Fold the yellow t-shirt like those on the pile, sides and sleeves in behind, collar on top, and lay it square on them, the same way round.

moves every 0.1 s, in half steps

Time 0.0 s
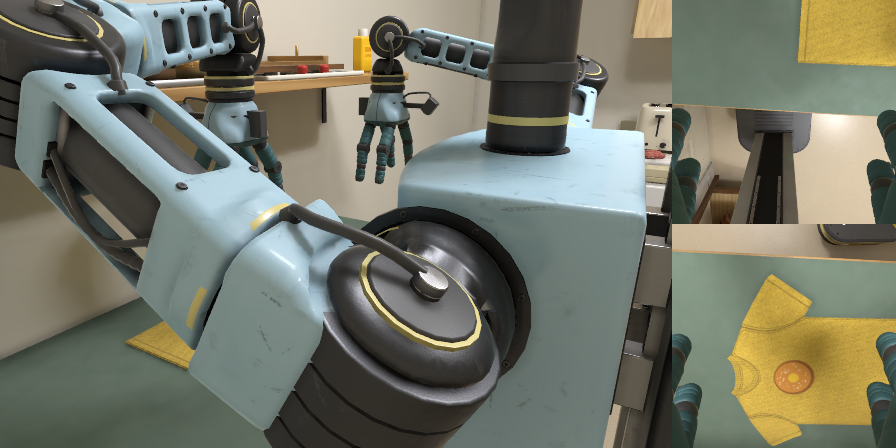C519 R522553476500600500450500413112t519434631i519566631m481566631r481434631e595518463 L468551409500600500549500587112t519566631i519434631m481434631r481566631e454509335

R501498496 L501498496
B500498500
B500491499
L501500498 B499482498
B499472497
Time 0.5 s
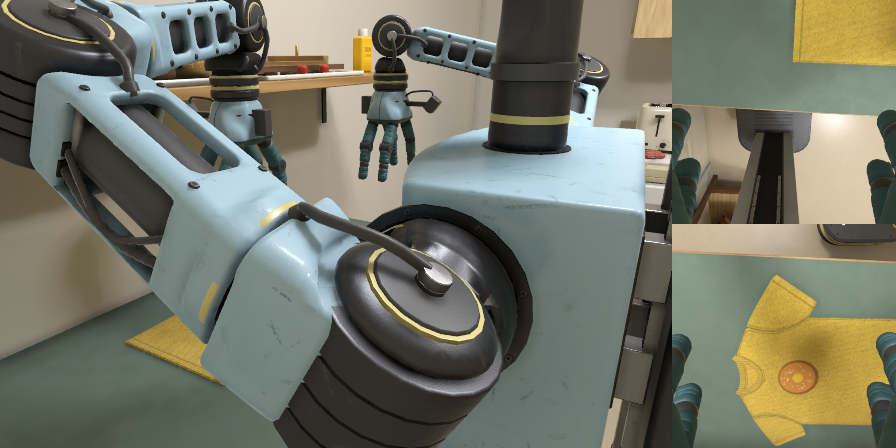C519 R525553479500600500450500413112t519434631i519566631m481566631r481434631e597518466 L470551412500600500550500587112t519566631i519434631m481434631r481566631e455509338

R508502506 B499464497
B499457496
B499451496
B499446495
B498443495
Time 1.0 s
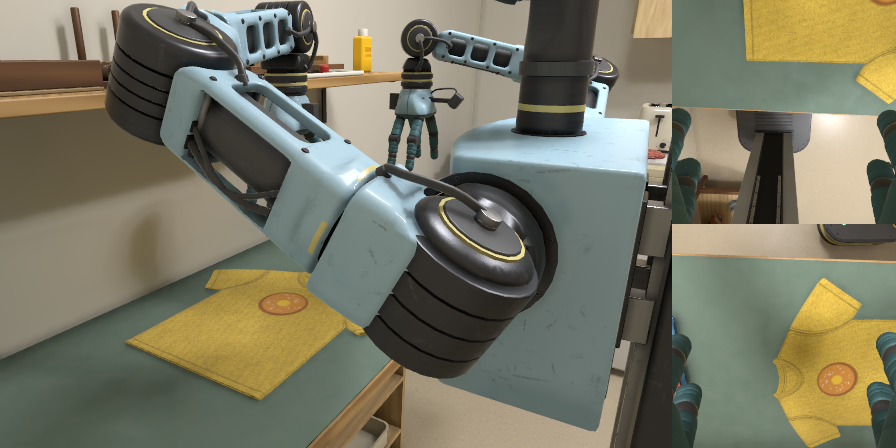C519 R540553501500600500449500414112t519434631i519566631m481566631r481434631e611519485 L485551436500600500551500586112t519566631i519434631m481434631r481566631e467509359

B498441494
L503498497 B498440494
B498440494
B498442495
B499446495
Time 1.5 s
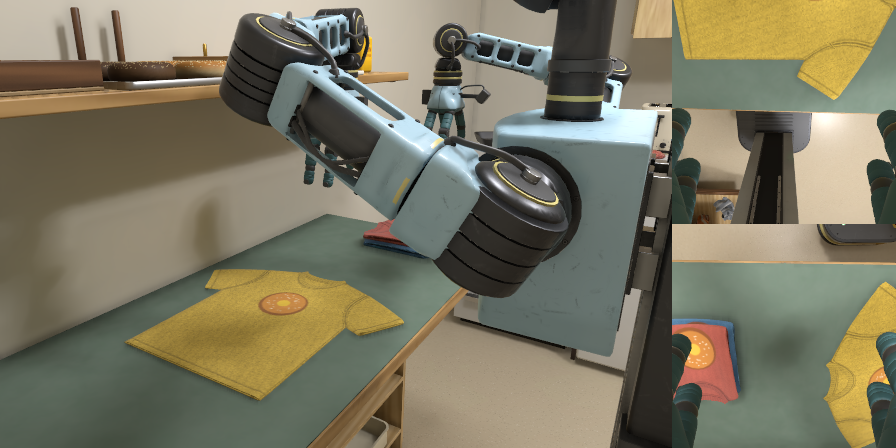C519 R560553528500600500447500415112t519434631i519566631m481566631r481434631e630518510 L503551464500600500553500585112t519566631i519434631m481434631r481566631e484509387

R499498494 B499452496
B499459496
B499466497
B499474497
B499483498
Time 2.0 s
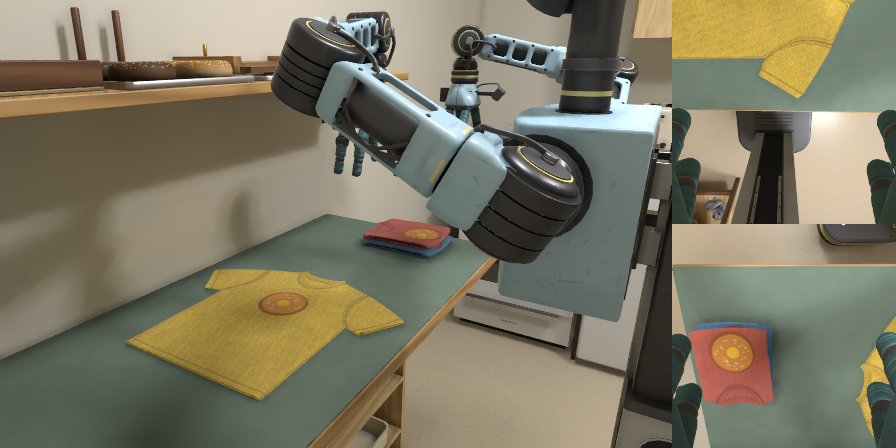C519 R572554544500600500446500416112t519434631i519566631m481566631r481434631e643518527 L514551480500600500554500584112t519566631i519434631m481434631r481566631e495509405

B500492499
hold
hold
hold
hold
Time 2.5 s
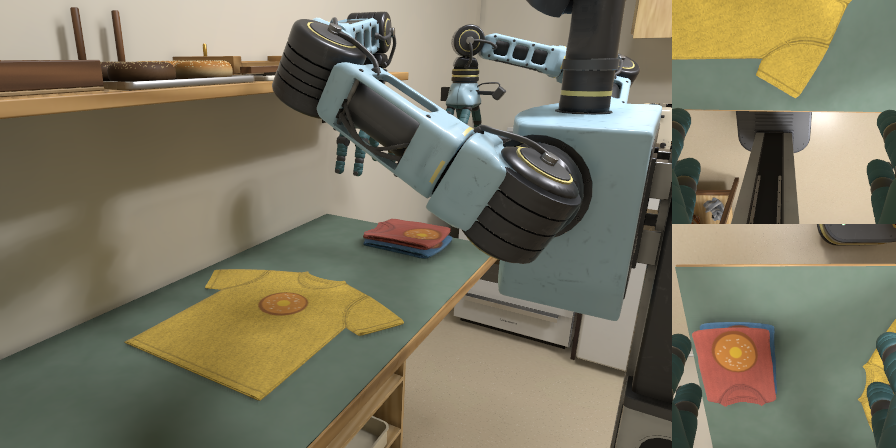C519 R572553544500600500446500416112t519434631i519566631m481566631r481434631e644518528 L514551480500600500554500584112t519566631i519434631m481434631r481566631e496509407

hold
hold
hold
hold
L496506489500494500500t500490500i500510500m500510500r500490500
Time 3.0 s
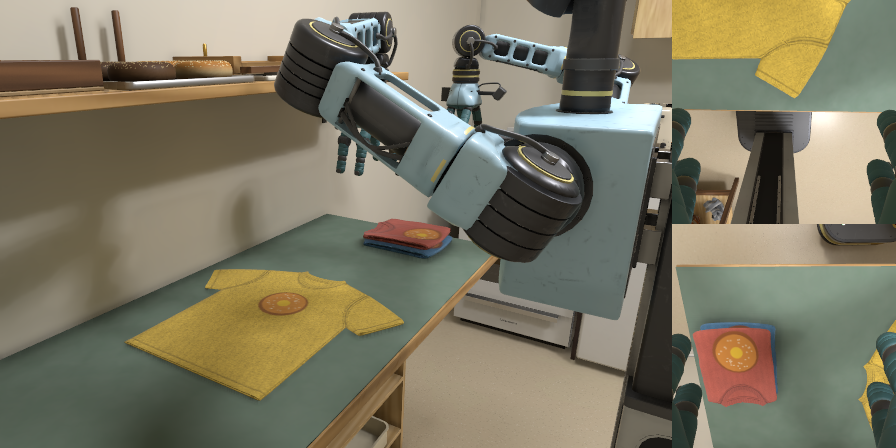C519 R572553545500600500446500416112t519434631i519566631m481566631r481434631e644518528 L515551481500600500554500584112t519566631i519434631m481434631r481566631e496509408

L493514484500490500500t500488500i500512500m500512500r500488500
L489522476500484500500t500489500i500511500m500511500r500488500
L484528469500480500500t500489500i500511500m500511500r500489500
L478532464500474500500t500489500i500511500m500511500r500489500
L473536460500470500500t500489500i500511500m500511500r500489500
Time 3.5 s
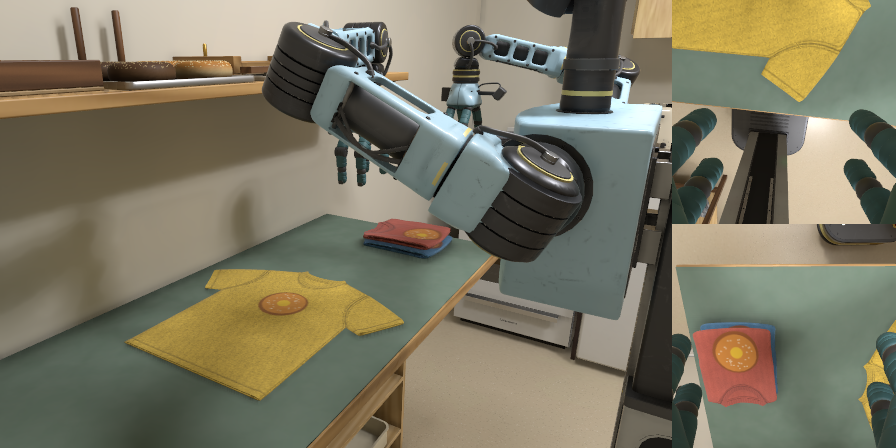C519 R572553545500600500446500416112t519434631i519566631m481566631r481434631e644518528 L512556476500600500543500590079t519547631i519452632m481452632r481548631e493510403

L470540458500468500500t500489500i500511500m500511500r500489500
L467546455500466500500t500489500i500511500m500511500r500489500
L464548453500462500500t500489500i500511500m500511500r500489500
L461552450500460500500t500495500i500510500m500510500r500491500
L458554447500458500500t500496500i500505500m500505500r500495500
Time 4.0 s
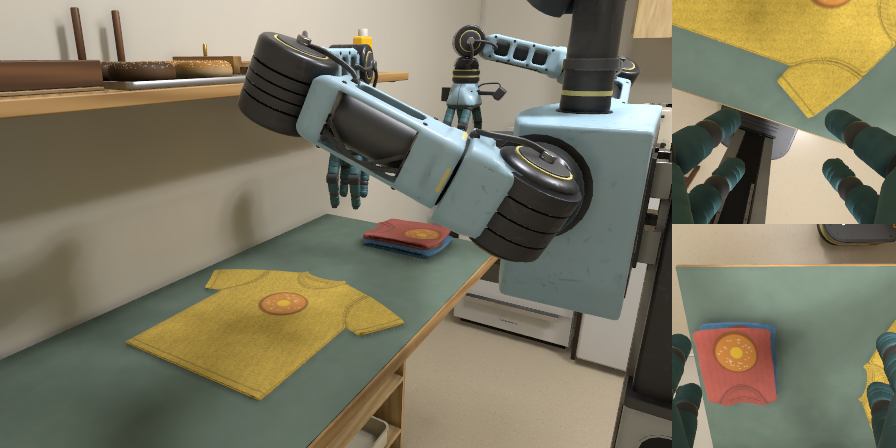C519 R572553545500600500446500416112t519434631i519566631m481566631r481434631e644518528 L505565468500600500520500598050t519533631i519466632m481466632r481534632e488513394

L453556446500456500500t500497499i500503499m500503499r500497499
L450558447500454500500t500491498i500511498m500511498r500489498
L448560447500454500500t500499500i500501500m500501500r500498500
L446562446500452500500
L443562446499452502500t500504501
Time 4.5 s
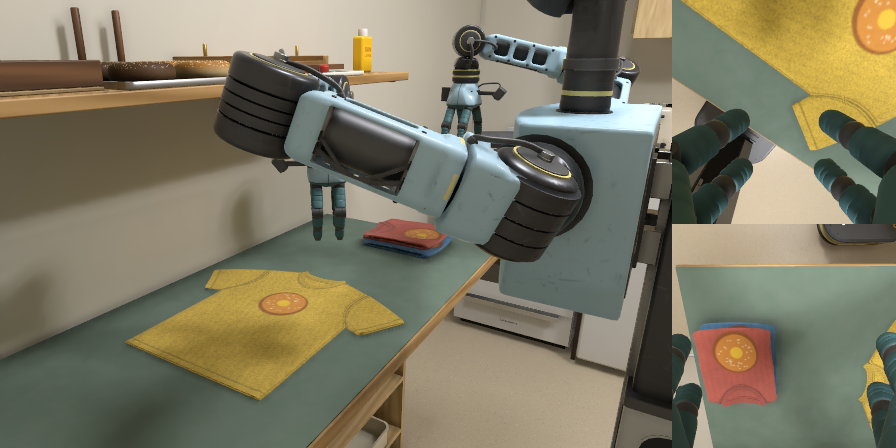C519 R572553545500600500446500416112t519434631i519566631m481566631r481434631e644519528 L496576459500600500493500600042t519529631i519471631m481471631r481529631e483517384

L442562445499452502500i500498500m500498500e488520449
L439562445499452502500e489522450
L439562448500452500500r500501500e491522454
L438562449500452500500
L437562451500454500500
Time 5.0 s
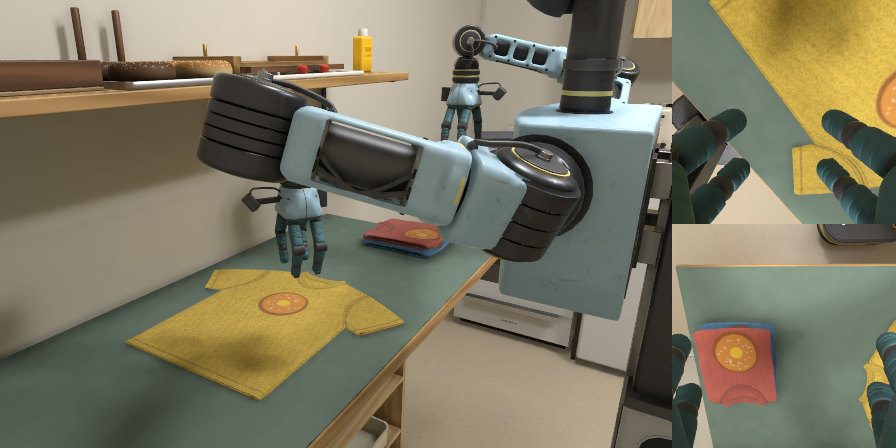C519 R572553545500600500446500416112t519434631i519566631m481566631r481434631e645519528 L484588450500600500461500592046t519531631i519469631m481469631r481531631e481522374

L438560452500454500500
L439558455500456500500
L440556456500456500500
L442554458499458502500
L445550460499462502500
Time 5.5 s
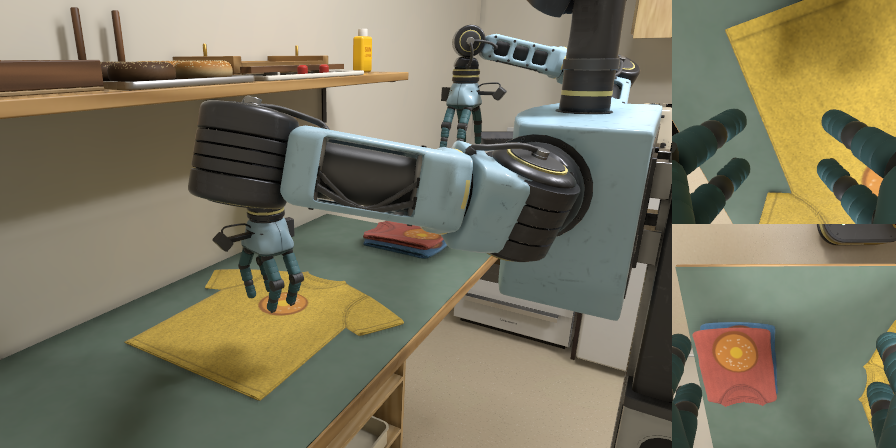C519 R572553545500600500446500416112t519434631i519566631m481566631r481434631e645519528 L472599441501600500436500577046t519531631i519469631m481469631r481531631e480527367

L447548464500464503500
L450544467500466503500
L454540471502468501500
L457534473500472500500
L465530477500476500500
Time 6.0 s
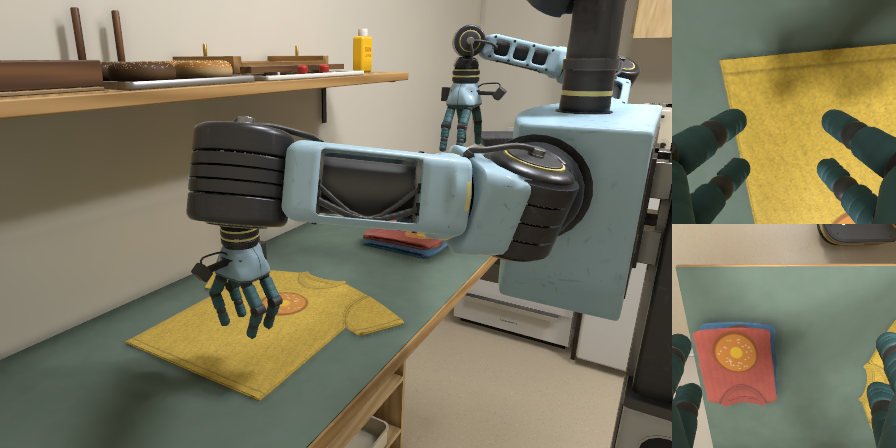C519 R572553545500600500446500416112t519434631i519566631m481566631r481434631e645519528 L462608435500600500419500559046t519531631i519469631m481469631r481531631e479531364

L470524480500480500500
L480516486
hold
hold
hold
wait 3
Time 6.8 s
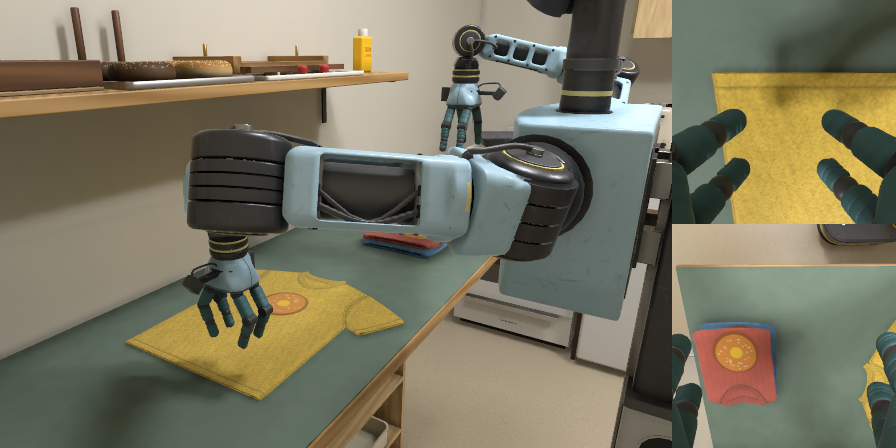C519 R572553545500600500446500416112t519434631i519566631m481566631r481434631e645519528 L459611433500600500415500553046t519531631i519469631m481469631r481531631e479533363

hold
hold
L503498497
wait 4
R501502498499500502500
R496506499494496508500
R488516498487492516500e505534509
R475524495479486526500e504550514
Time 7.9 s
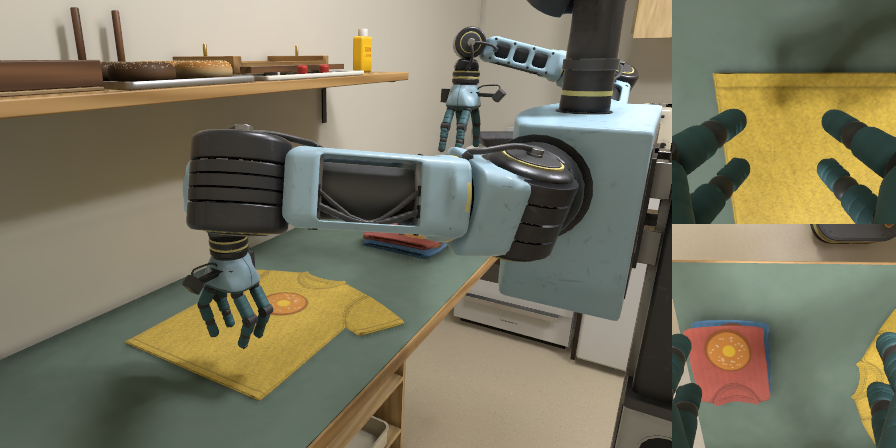C519 R571555545496600496448494415112t519434631i519566631m481566631r481434631e645521529 L459611433500600500415500553046t519531631i519469631m481469631r481531631e479533363

R456534490472478537500
R434538480466468547500e490594528
R407540465463458555500
R375534445461446564500e440618542
R344522416464434569500e408614544
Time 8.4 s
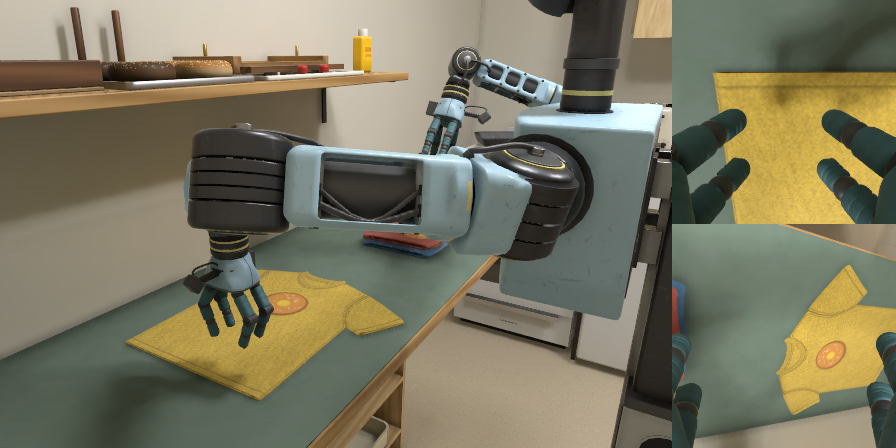C519 R555562539468589468478461411112t519434631i519566631m481566631r481434631e642538534 L459611433500600500415500553046t519531631i519469631m481469631r481531631e479533363

R323522394473426565500e379598541
R325550388486426548500e361578534
R341586391504430527500e353552525
R361618395520432511500e354526515
R382634398534432502500e358506506
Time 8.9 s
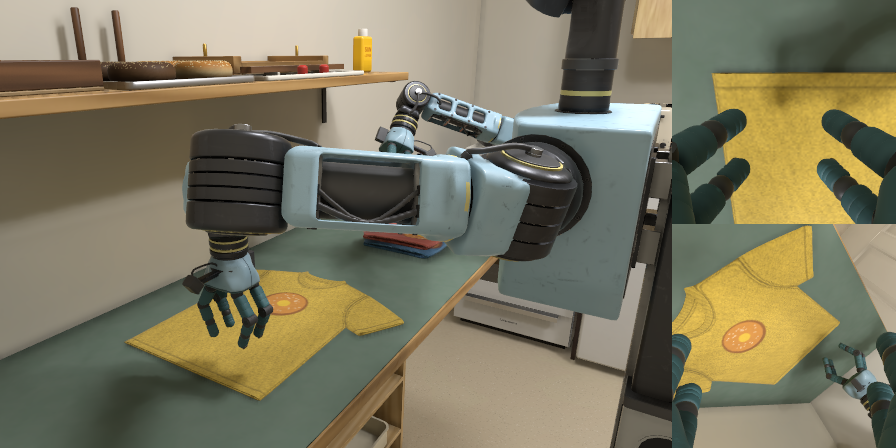C519 R524576519469579447531456416112t519434631i519566631m481566631r481434631e617553541 L459611433500600500415500553046t519531631i519469631m481469631r481531631e479533363

R401638406545432498500e360488497
R421634420554432497500e367474489
R438624439559432497500e377462483
R453612462561434495500e385454476
R467596486562440494500e401452473
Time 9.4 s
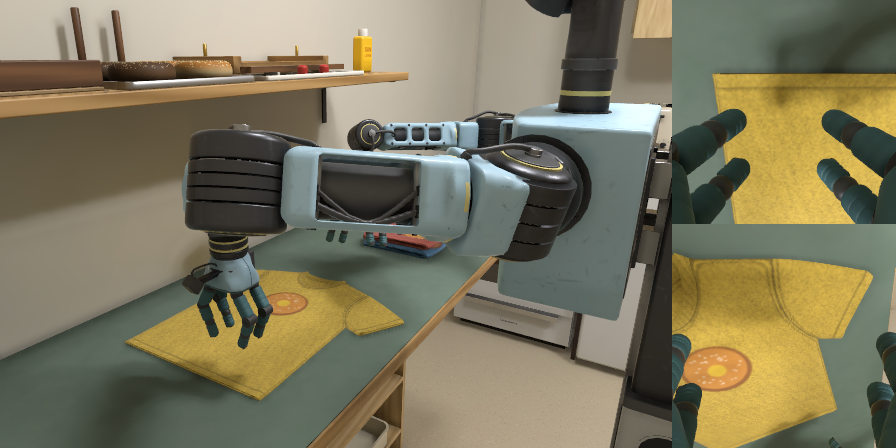C519 R509600506492594468567482428112t519434631i519566631m481566631r481434631e591549539 L459611433500600500415500553046t519531631i519469631m481469631r481531631e479533362

R477578507559446494500e415452472
R485558519552456496500e433454474 Le499502504
R489542522542464496500e448462478
R492526522531474497500e464470481
R497514516520484498500
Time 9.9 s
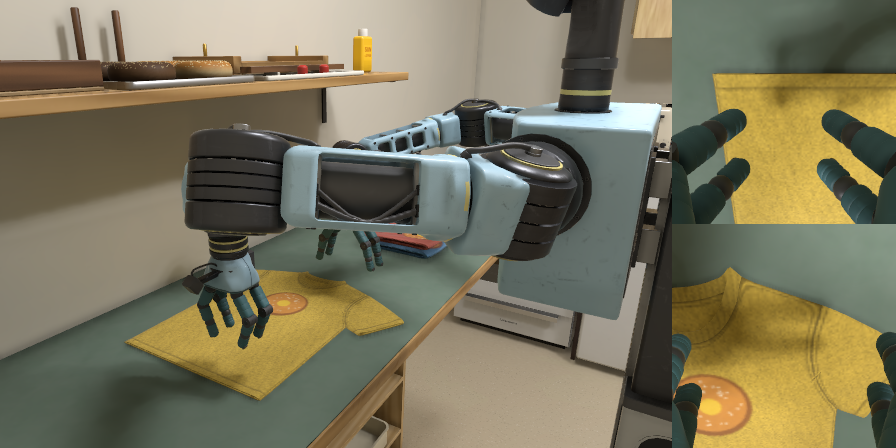C519 R506611509500600497584498445112t519434631i519566631m481566631r481434631e579541534 L459611433500600500415500553046t519531631i519469631m481469631r481531631e479533363

hold
hold
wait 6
R504498498
hold
hold
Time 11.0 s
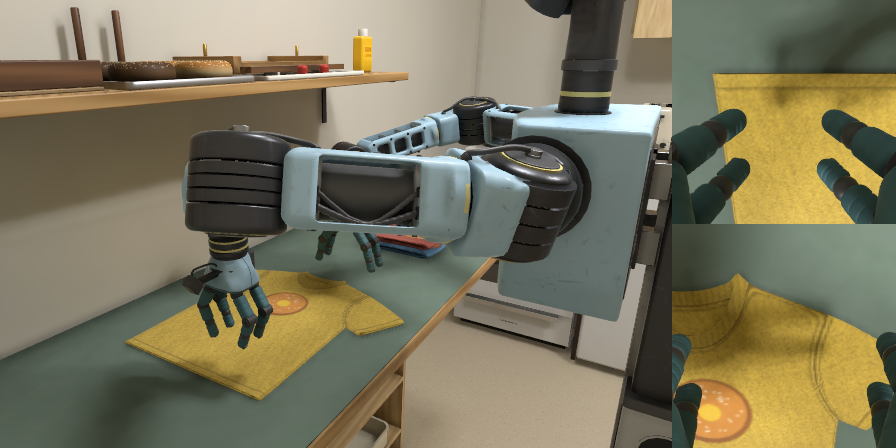C519 R506611510500600500585500447112t519434631i519566631m481566631r481434631e578540534 L459611433500600500415500553046t519531631i519469631m481469631r481531631e479533362

hold
R502508501t500504500i500495500m500495500r500504500 L501508498e499496507
R500516500t500512500i500488500m500488500r500512500 L501518498
R500524500t500512500 L500524500
R501526498t500511500i500489500m500489500r500511500 L500526500
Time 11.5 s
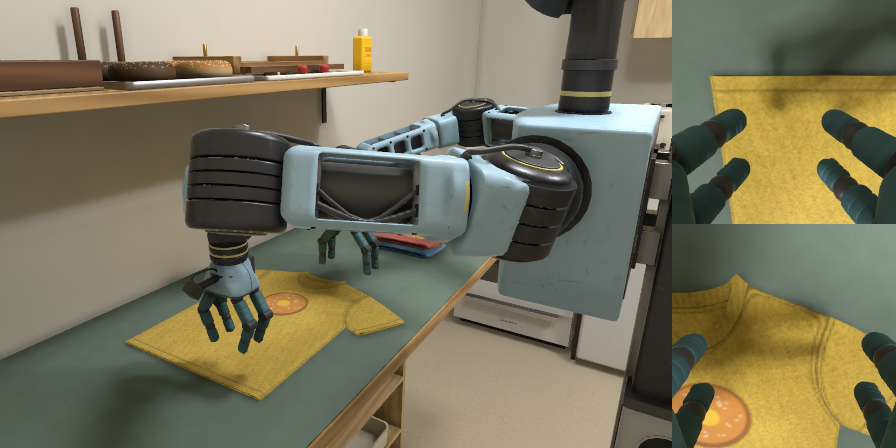C519 R506613510500600500585500447096t519444631i519557632m481557632r481443632e577541534 L459613433500600500415500553046t519531631i519469631m481469631r481531631e479533363

R501528498t500511500i500489500m500489500r500510500 L500526500
R501526498t500511500i500489500m500489500r500511500 L501526498
R501526498t500511500i500489500m500489500r500511500 L501524498
R500524500t500511500i500489500m500489500r500510500 L501524498
R501522498t500511500i500489500m500489500r500511500 L500522500
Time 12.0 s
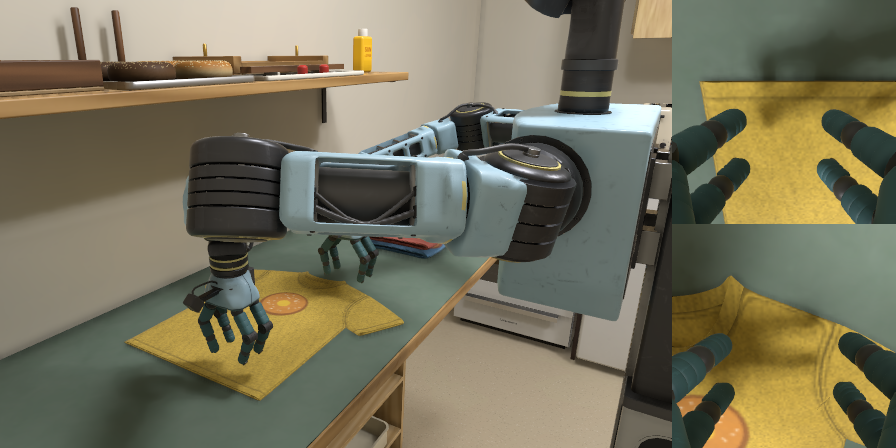C519 R506619510500600500585500447063t519462631i519540632m481540632r481459632e576543533 L458619433500600500415500553046t519531631i519469631m481469631r481531631e479535364

R500522497t500504500i500489500m500489500r500511500 L500522500
R501520498t500505500i500496500m500496500r500504500 L500520500
R500520500i500495500m500495500r500505500 L501520498
R500518500t500504499i500495499m500495499r500505499 L501518498
R500518500t500510498i500485497m500485497r500515497 L501518498
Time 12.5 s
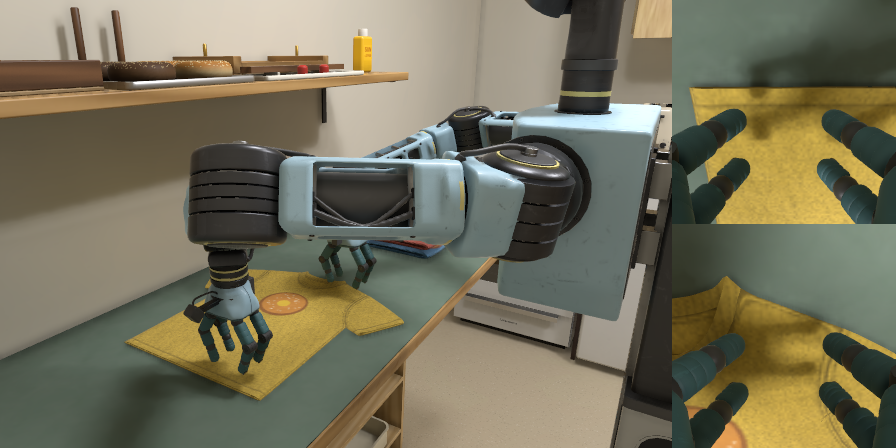C519 R506623510500600500585500447048t519468631i519532631m481532632r481467632e576545532 L458623433500600500415500553046t519531631i519469631m481469631r481531631e479537365

R501518498t500501500i500499500m500499500r500502500 L500516500
R501516498 L500516500
R501516498i500506501m500506501 L501514498
R501514498t500498500 L501514498
R501514498r500498500 L501514498
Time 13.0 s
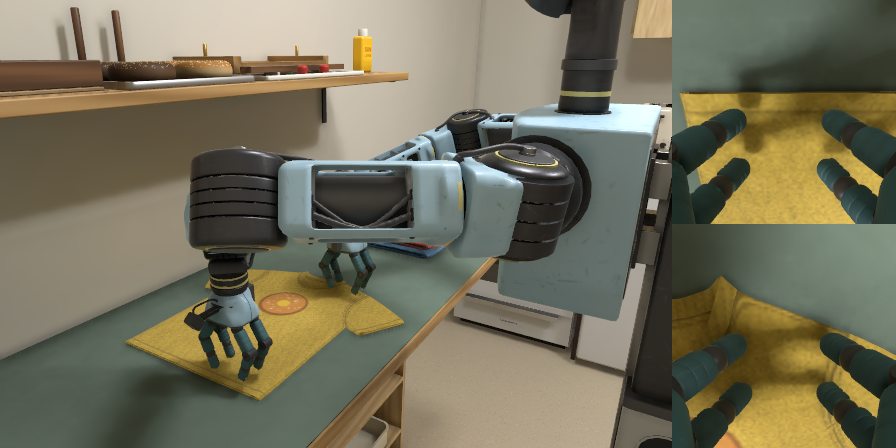C519 R505626510500600500585500447045t519469631i519531631m481530631r481470631e575547532 L458626433500600500415500553046t519531631i519469631m481469631r481531631e478538366

R501512498 L501512498
R501512498 L501510498
R503510500 L503510500
R503508500 L503510500
R503508500 L503508500
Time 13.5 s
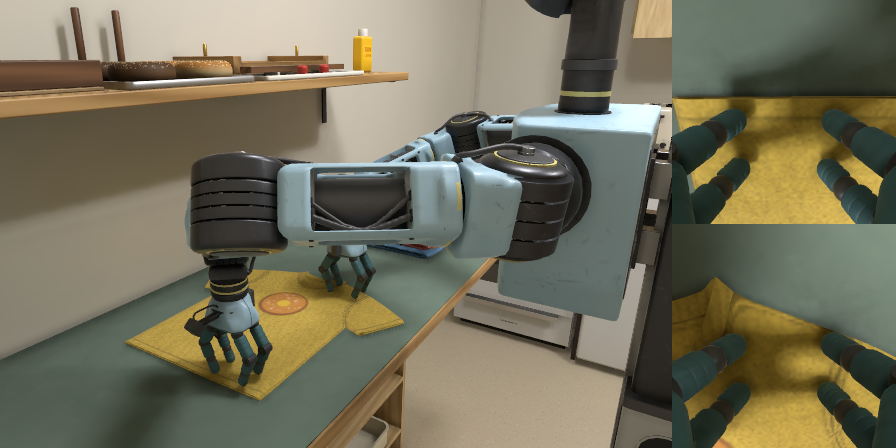C519 R505629510500600500585500447046t519469631i519531631m481531631r481469631e575548532 L458629433500600500415500553046t519531631i519469631m481469631r481531631e478539367

R500506500 L503508500
R500506500 L501506498
R500506500 L501506498
hold
R501504498
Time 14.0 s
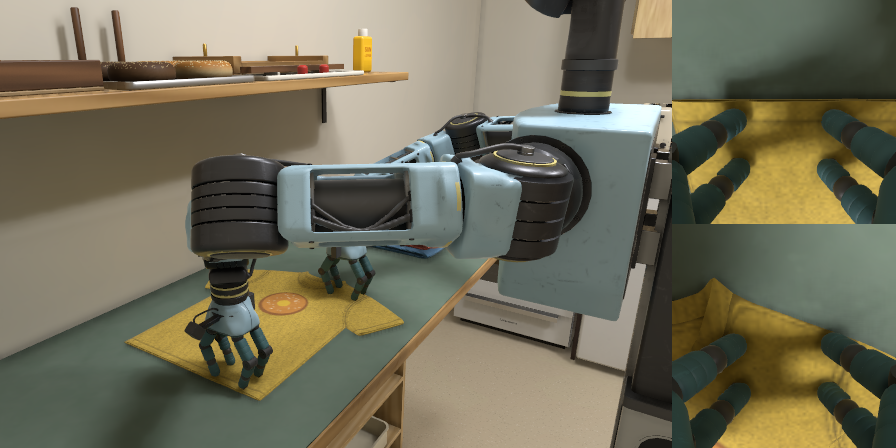C519 R505630510500600500585500447045t519469631i519531631m481531631r481469631e574548531 L458630433500600500415500553046t519531631i519469631m481469631r481531631e478540367

L500502500
hold
hold
Rt500499500 L501502498
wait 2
Rt500504500i500495500m500495500r500505500 Lt500495500i500505500m500505500r500495500
Rt500505500
Ri500495500m500495500 Lt500495500r500495500
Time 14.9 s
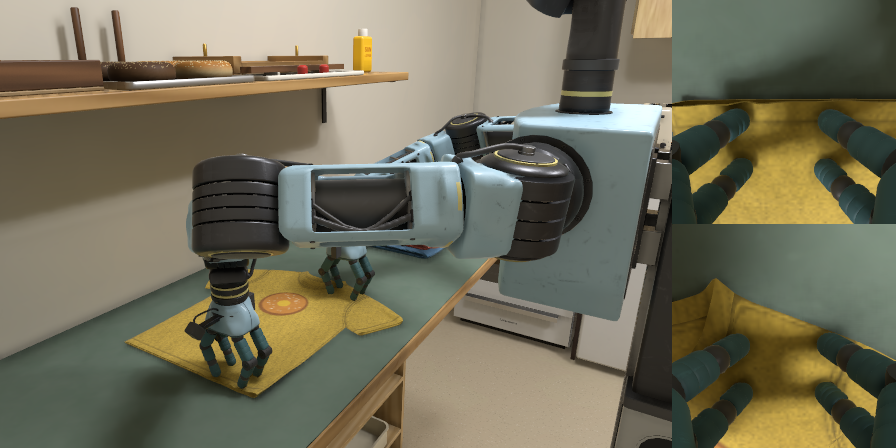C519 R505630510500600500585500447040t519472631i519528631m481529631r481471631e574549531 L458630433500600500415500553040t519528631i519471631m481471631r481528631e478540367

Rt500505500i500495500m500495500r500505500 Lt500495500i500505500m500505500r500495500
R503504500t500505500i500495500m500495500r500505500 Lt500495500i500505500m500505500r500494500
Rt500505500i500494500m500495500r500505500 Lt500495500i500505500m500505500
Rt500505500i500494500m500494500r500506500 Lt500494500i500505500m500505500r500494500
Rt500505500i500494500m500494500 Lt500494500i500505500m500505500r500494500
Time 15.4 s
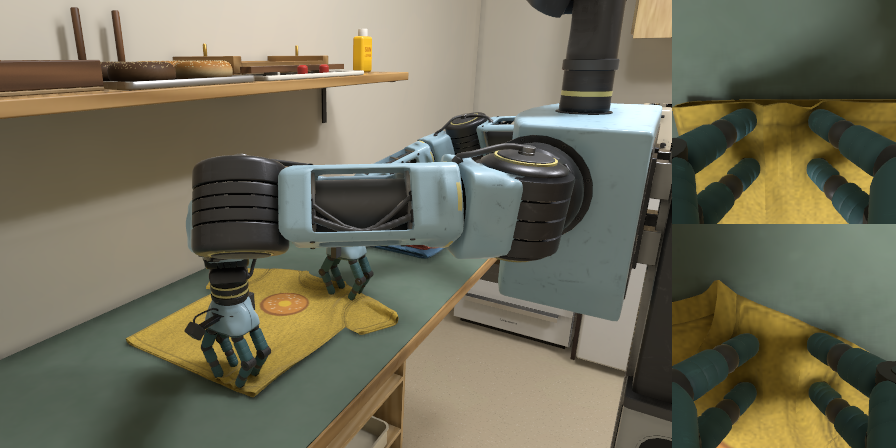C519 R505630510500600500585500447029t519477631i519522631m481525631r481473632e574549531 L458630433500600500415500553031t519523631i519475631m481476631r481524631e478540367

Rt500505500i500494500m500494500r500506500 Lt500494500i500505500m500505500r500494500
Rt500505500i500494500m500494500r500507500 Lt500494500i500506500m500505500r500494500
Rt500505500i500494499m500494499r500507499 Lt500494500i500506500m500506500r500494500
Rt500505500i500494500m500493500r500502499 Lt500494500i500506500m500506500r500493500
Rt500505500i500494500m500494500 L503504500t500493499i500506499m500506499r500493499
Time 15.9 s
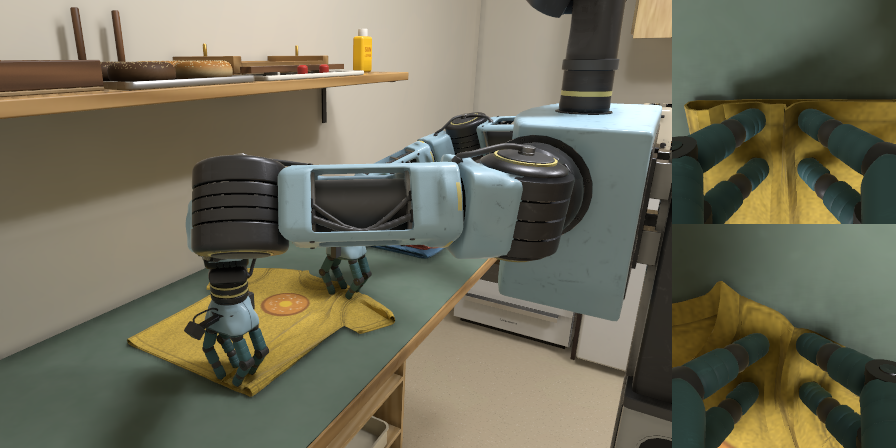C519 R505630510499600500585500447016t519483631i519515631m481518631r481474632e574548531 L457630433500600500415500553019t519516632i519481632m481482631r481517632e478540367

R504504498t500506500i500495500m500494500 Lt500493499i500506499m500506499r500493499
Ri500494499m500494499 Lt500493499i500506499m500506499r500493499
Rt500506499i500493499m500493499 Lt500493499i500505500m500505500
Rt500501499m500494499 Lt500499499i500505500m500504500r500494500
Ri500494500m500495500 Li500504500m500504500r500495500
